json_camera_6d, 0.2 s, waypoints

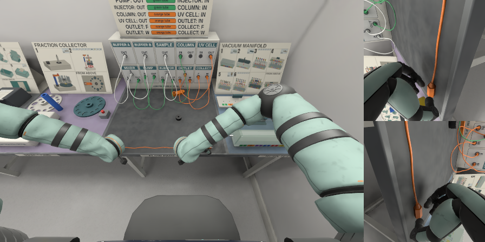R 131 124 572, 70 51 49, 0 -69 72, 14, tips 14 21 91, 14 58 92, 5 36 63. L -359 121 573, -71 51 49, 0 70 -72, 14, tips 14 -21 90, 14 -58 91, 5 -37 62. Base. Head 0 46. Camera 1390, 0 -62 -78
{"right": {"position": [0.131, 0.124, 0.572], "rotation": [-0.712, 0.504, 0.488, 0.002, -0.694, 0.720], "gripper": 0.014, "thumb": [0.014, 0.021, 0.091], "index": [0.014, 0.058, 0.092], "middle": [0.005, 0.036, 0.063]}, "left": {"position": [-0.359, 0.121, 0.573], "rotation": [0.705, 0.508, 0.495, 0.001, 0.697, -0.717], "gripper": 0.014, "thumb": [0.014, -0.021, 0.090], "index": [0.014, -0.058, 0.091], "middle": [0.005, -0.037, 0.062]}, "base": [0.000, 0.000, 0.000], "head": [0.001, 0.802]}

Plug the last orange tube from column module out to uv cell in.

{"right": {"position": [0.131, 0.129, 0.579], "rotation": [-0.714, 0.503, 0.487, 0.000, -0.695, 0.719], "gripper": 0.014, "thumb": [0.014, 0.020, 0.091], "index": [0.014, 0.058, 0.092], "middle": [0.005, 0.036, 0.062]}, "left": {"position": [-0.359, 0.126, 0.580], "rotation": [0.706, 0.508, 0.494, -0.001, 0.697, -0.717], "gripper": 0.014, "thumb": [0.014, -0.021, 0.090], "index": [0.014, -0.057, 0.091], "middle": [0.005, -0.037, 0.061]}, "base": [0.000, 0.000, 0.000], "head": [0.001, 0.802]}
